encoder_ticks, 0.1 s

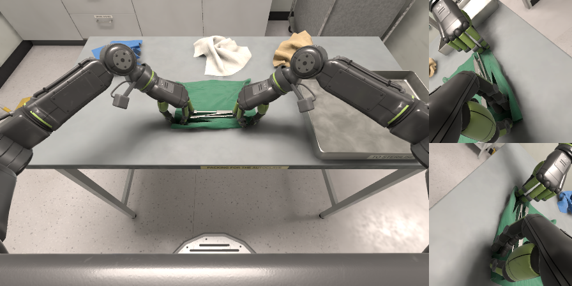R joints 63 41 -68 94 95 -67 -46, 467 -100 841, 1 0 -100, 1 100 1, 9, tips 15 36 125, 24 60 126, 6 59 125, -10 40 66, -22 39 60. L joints 57 38 -59 90 92 -73 -49, 477 107 837, 0 -1 -100, 0 100 -1, 13, tips 15 -31 124, 24 -57 126, 7 -60 125, -10 -40 66, -22 -39 60. Torso joints 371. Base. Head 0 58. Camera 92 0 1325, 53 0 -85, 0 -100 0
2762,2510,1275,3114,3130,1291,1526,9,15,36,125,24,60,126,6,59,125,-10,40,66,-22,39,60,2701,2476,1377,3071,3093,1219,1493,13,15,-31,124,24,-57,126,7,-60,125,-10,-40,66,-22,-39,60,371,0,0,2048,2047,2708

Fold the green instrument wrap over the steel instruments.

2762,2508,1273,3113,3127,1291,1529,0,15,42,124,24,54,126,6,54,125,-10,40,66,-21,40,59,2701,2473,1376,3071,3091,1220,1496,5,15,-35,124,24,-51,125,7,-55,125,-10,-40,66,-21,-39,60,371,0,0,2048,2047,2708
